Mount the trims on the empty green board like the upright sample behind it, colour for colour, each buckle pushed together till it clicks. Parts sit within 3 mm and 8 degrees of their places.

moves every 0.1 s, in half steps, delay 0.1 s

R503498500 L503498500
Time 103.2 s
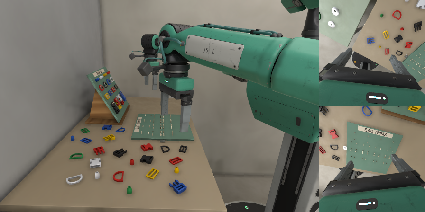C519 R489560487500600500463500593110e549520556 L510557368500600500463500593110e567514298

R501506493
R500518483
R495538470
R492558456
R492572448
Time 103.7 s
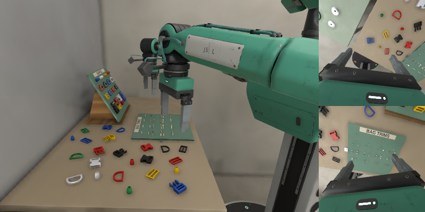C519 R488567482500600500463500593110e547520555 L510557369500600500463500593110e567514298

R490576444
R490576444e452488460
R489576445
R490570449
R492562454499500501500
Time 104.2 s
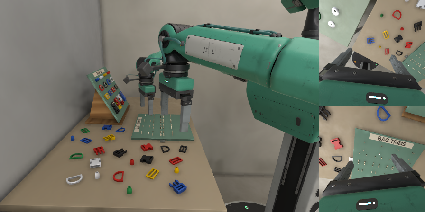C519 R484588468501600501463500593110e535517546 L510557369500600500463500593110e567514298

R495546465
R498532476
R498516487 L504498498
R500504494
hold
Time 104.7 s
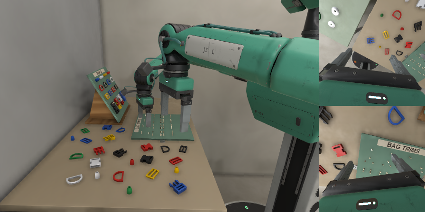C519 R483598461500600500463500593110e528519539 L510557369500600500463500593110e567514298

hold
hold
hold
R504496498
R504494498
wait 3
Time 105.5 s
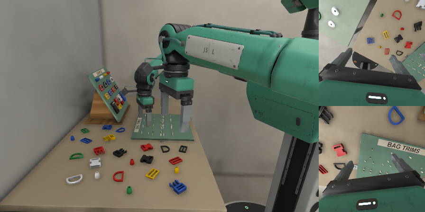C519 R483597461500600500463500593110e528519539 L510557368500600500463500593110e567514298

B501497495
B503489483
B505477467
R500502506 B507467452
B508459441
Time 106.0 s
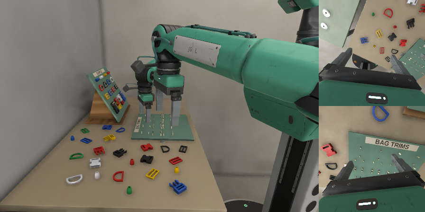C519 R483597476500600501470499595110e531519548 L503557382500600501469499595110e558514305

B509454434
B509453432
B508455433
B507460440
B507467450
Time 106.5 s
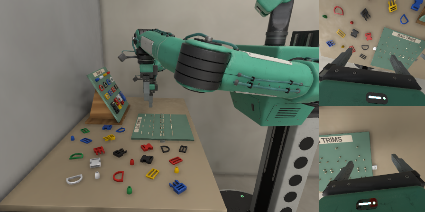C519 R489598535500600500494500600110e553519591 L486557439501600500493500600110e522514349

B506476464
B503487481
hold
hold
hold
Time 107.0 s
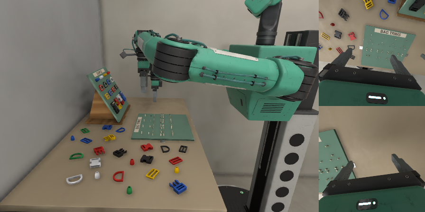C519 R495597555500600500502500600110e567518609 L483557460500600500502500600110e509514372

hold
hold
hold
hold
L503500494500500500460
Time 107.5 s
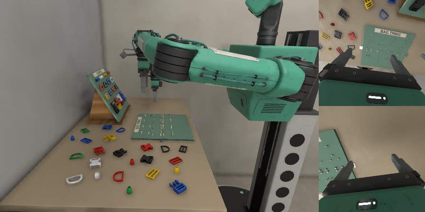C519 R495597555500600500502500600110e567519609 L483557460500600500502500600110e509514372

R501498499 L503512489500498500460
L504528479500496500460
L503550462500486500475
L503566448501478501500
L503576442500474500500
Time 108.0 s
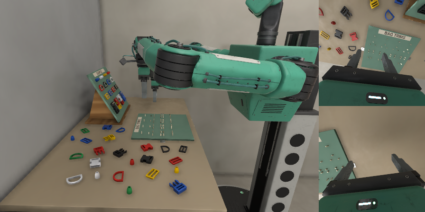C519 R495597555500600500502500600110e567519609 L484565454501600500494500600060e510518368

L503578442500472500500
L504580443500470500500e517536450
L504578443500470500500
L504578443500470500500
L503580445501472501500
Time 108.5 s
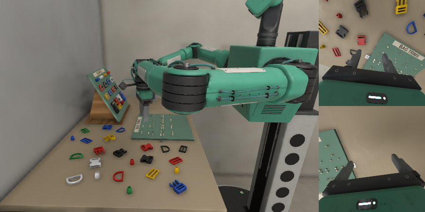C519 R495597555500600500502500600110e567520609 L484587439501600500468500595060e514529353

L503574453500476500500
L503566462500482500500
L502548477499490501500
L502532486
L503514494
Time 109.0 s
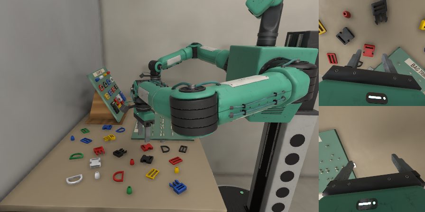C519 R495597555500600500502500600110e567519609 L485604430500600500453500588060e518539345

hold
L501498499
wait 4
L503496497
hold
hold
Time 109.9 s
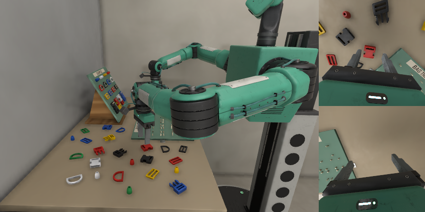C519 R495597555500600500502500600110e567519609 L485605429500600499453501588060e519539344

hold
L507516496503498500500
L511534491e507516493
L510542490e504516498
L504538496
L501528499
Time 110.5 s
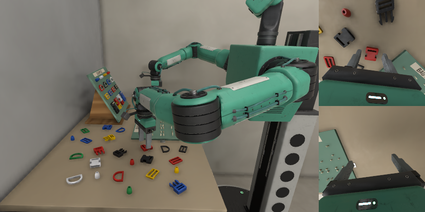C519 R495597555500600500502500600110e567519609 L486611428500600501452500588060e520542343

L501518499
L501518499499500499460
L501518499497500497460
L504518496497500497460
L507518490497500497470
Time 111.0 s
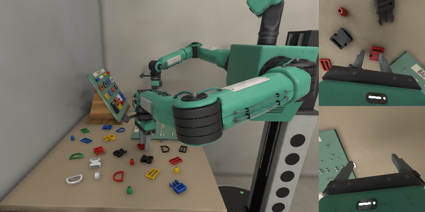C519 R495598555500600500502500600110e566519609 L485612429499600502452498588021e520543343

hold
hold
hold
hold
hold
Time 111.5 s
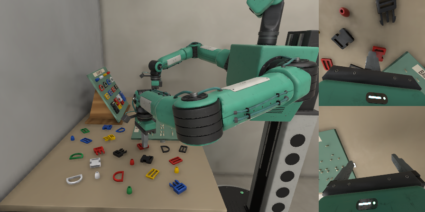C519 R495597555500600500502500600110e566519609 L486612428500600501452499588000e520543343

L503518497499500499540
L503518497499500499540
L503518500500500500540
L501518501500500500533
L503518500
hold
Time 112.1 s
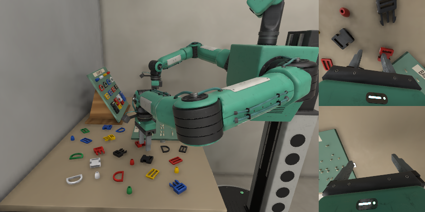C519 R495597555500600500502500600110e566519609 L486613428499600501452499588058e520543343

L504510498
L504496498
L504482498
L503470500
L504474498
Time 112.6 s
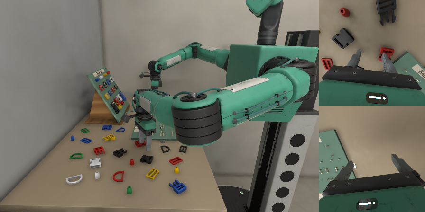C519 R495598555500600500502500600110e567519609 L486611428500600501452499588060e520542343

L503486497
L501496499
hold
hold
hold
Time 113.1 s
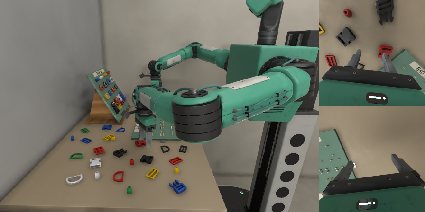C519 R495597555500600500502500600110e567519609 L486608428500600500452500588060e520541343

L489498512
L474500528
L466510536500498500500
L466520536e477508547
L478526523
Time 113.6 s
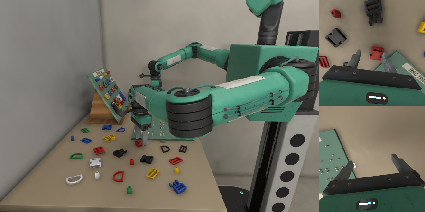C519 R495597555500600500502500600110e567519609 L480610434501600500451500587060e517542348

L493526507
L503522497
L503512497
hold
hold
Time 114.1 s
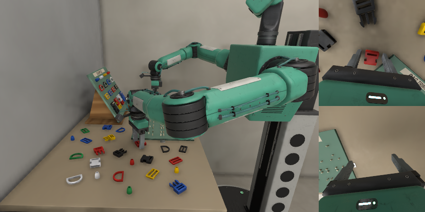C519 R495597555500600500502500600110e567519609 L478615436500600500451500587060e515544353

L501498499500500500460
L501498499500500500460
L501498499500500500460
L503498497500500500463
hold
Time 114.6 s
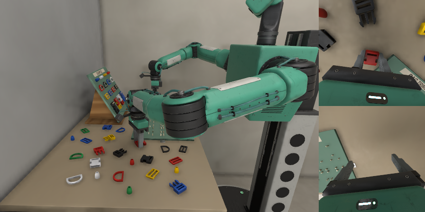C519 R495597555500600500502500600110e567519609 L478615436501600500451500587037e515544353

hold
hold
R492498482500500500461 L501482499
R482498461500502500500 L504462501
R469500437500508500500 L519444515501504501500
R457500418500512500500 L536438534500510500500
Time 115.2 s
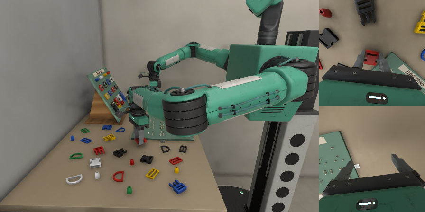C519 R492597550500600500504500600110e563518607 L479610437500600500451500587037e515543352

R452500408500514500500e411486440 L554448551500518500500e482474533
R452502405500516500500e413488434 L565466562500524500500e483482539
R454500406500518503500e418492430 L571480568500528500500e481492546
R454500406499518501500 L574490570500528500500e480500558
R451500406500516500500 L573496572500528500500e482506560
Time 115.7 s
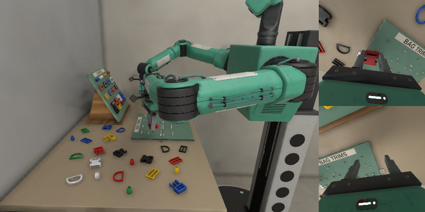C519 R479598526500600500518500598071e541515592 L494600452500600500470500595037e511537360

R451500406500516500500 L573500572501528499500e483506561
R452500405499516501500 L571504570501528499500
R451502406500518503500 L572508569500528500500
R451502406500518503500 L565512562500524500500
R452504405500516500500 L554518551500518500500
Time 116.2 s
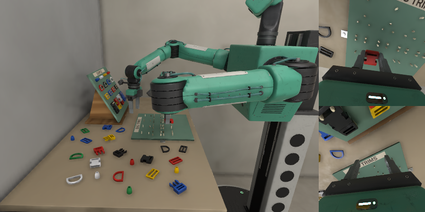C519 R465599501500600500534500594071e523516571 L513601471500600500495500600037e507538378

R452508408500516500500 L536522532500510500500
R452514408499516501500e458518399 L520522516
R458522419500514503500e465524406 L509512505
R466528432500510503500e474532420
R479530455
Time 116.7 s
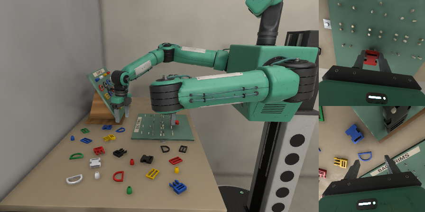C519 R452604477500600501547499588071e512520546 L519606478500600500501500600037e506542388

R491526480
R498516496
hold
R503498500500500500500
hold
R503500500 L501500499
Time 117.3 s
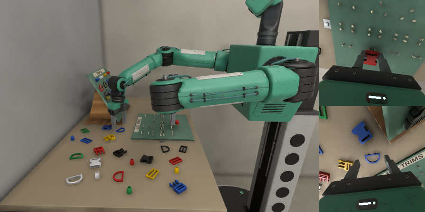C519 R450608473500600500548500588071e510525539 L520606478500600500501500600037e506542388

R504512501 L500506497
R506522503 L500514497
R504526501 L499520499
R503522500 L500522500
R501514499 L501520499
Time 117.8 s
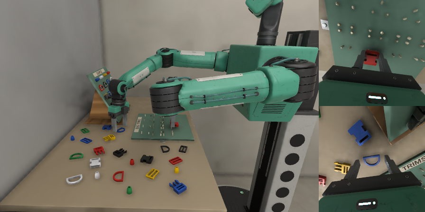C519 R451613473500600500548500588071e510527539 L519609477500600500501500600037e506544387

R501508499 L501516499
L501510499
hold
R503498500500500500460
R503498500500500500460
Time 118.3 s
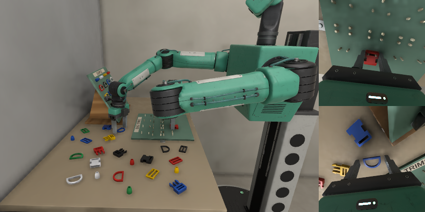C519 R450615473500600500548500588071e510529538 L519612477500600500501500600037e507546387

R503498500500500500460
R501498499500500500460
R501498499500500500490
R503498500500500500490
R503498500500500500490
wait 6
R501498501
hold
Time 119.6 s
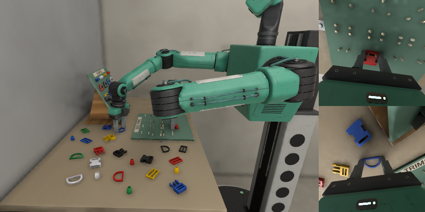C519 R451615473500600500548500588049e510529538 L519612477500600500501500600037e507546387

hold
hold
R503478500 L501500499500500500510
R506458503500504500500 L501500499500500500508
R520444511500522500500
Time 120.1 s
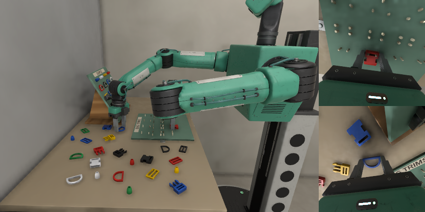C519 R451613474500600500548500588049e510528539 L519613477500600500501500600047e507546387

R533444518500544500500 L503496500
R540456522500560500500 L503478500
R540472522500570500500e512466528 L498460493e498476493
R537484522501574499500 L488450464500502500500e499464460
R539486520501574499500 L477448434500504500500
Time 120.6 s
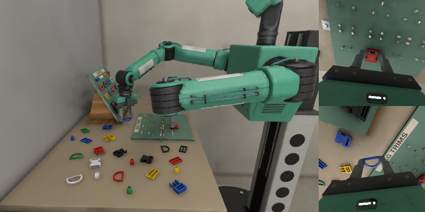C519 R459602479500600500583500555049e513518548 L519607476500600500502500600045e506544386

R542490520500574500500 L470460413501508499500
R542492520500574500500 L464476405500510500514
R542496523500574500500 L462490400500510500500
R539496523500574500500 L462494400500512500500e532488403
R542498523499574499500 L464498399500512500500e536486407
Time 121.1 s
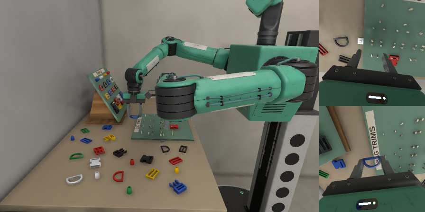C519 R470600485500600500599501490049e517511556 L509600452500600501510499600059e510537363

R542498523499574499500e513480518 L462498400499510501500
R542500523501574499500e513480518 L462500400500510500500
R540498522501574499500e513482518 L462502400500512500500
R542504523500574500500 L464508399499512499500
R540504524500574500500 L465510403497510500500
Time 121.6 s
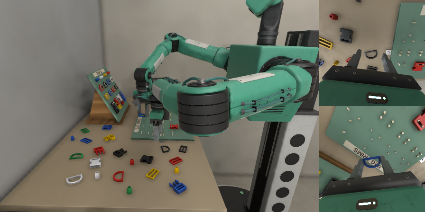C519 R481601491500600500565500424049e522505564 L498601423501600501522499598059e524535335

R540506524500574500500 L467518413499508501500
R539508523500574500500 L473526427500508500500
R540514522501568499500e510508524 L483530451
R536520520501558499500e508526527 L492526476
R526526516500540500500 L497516494499500501500
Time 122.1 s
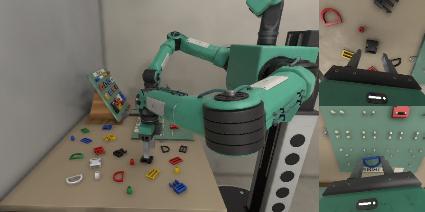C519 R490603496500600501512501401049e526504570 L492607406501600501527499596059e533536325

R516526510500520500500
R510516504
hold
hold
hold
hold
